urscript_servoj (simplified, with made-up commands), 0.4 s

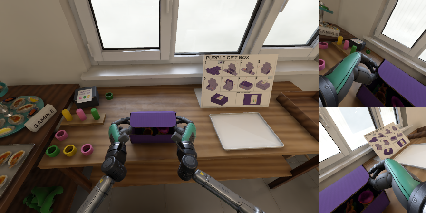R joints 7 29 -46 109 -55 -59 149, 503 -103 110, 81 42 -41, 52 -83 20, 4, tips 21 40 123, 26 64 128, 6 55 125, -10 43 56, -22 41 51. L joints -6 15 -27 110 -56 -38 134, 510 100 111, 77 -50 -40, -60 -78 -18, 6, tips 19 -36 124, 28 -60 127, 9 -53 125, -10 -43 56, -22 -42 51. Torso joints 291. Base. Head -3 40. Camera 119 -5 589, 71 -5 -70, -6 -100 0
right: servoj([0.1178, 0.5014, -0.8021, 1.9095, -0.9606, -1.0375, 2.5992])
right: rq_move(243)
right: set_thumb([0.021, 0.040, 0.123])
right: set_index([0.026, 0.064, 0.128])
right: set_middle([0.006, 0.055, 0.125])
right: set_ring([-0.010, 0.043, 0.056])
right: set_little([-0.022, 0.041, 0.051])
left: servoj([-0.1012, 0.2576, -0.4720, 1.9146, -0.9780, -0.6571, 2.3326])
left: rq_move(239)
left: set_thumb([0.019, -0.036, 0.124])
left: set_index([0.028, -0.060, 0.127])
left: set_middle([0.009, -0.053, 0.125])
left: set_ring([-0.010, -0.043, 0.056])
left: set_little([-0.022, -0.042, 0.051])
set_torso([0.291])
set_base([0.000, 0.000, 0.0000])
set_head([-0.0598, 0.6944])

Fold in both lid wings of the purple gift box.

right: servoj([0.1205, 0.5118, -0.7998, 1.9160, -0.9363, -1.0220, 2.5875])
right: rq_move(211)
right: set_thumb([0.018, 0.032, 0.124])
right: set_index([0.025, 0.069, 0.126])
right: set_middle([0.006, 0.062, 0.125])
right: set_ring([-0.010, 0.042, 0.057])
right: set_little([-0.022, 0.040, 0.052])
left: servoj([-0.0970, 0.2686, -0.4737, 1.9185, -0.9542, -0.6539, 2.3174])
left: rq_move(202)
left: set_thumb([0.017, -0.029, 0.124])
left: set_index([0.027, -0.069, 0.126])
left: set_middle([0.008, -0.063, 0.125])
left: set_ring([-0.010, -0.042, 0.057])
left: set_little([-0.022, -0.041, 0.052])
set_base([0.000, 0.000, -0.0001])
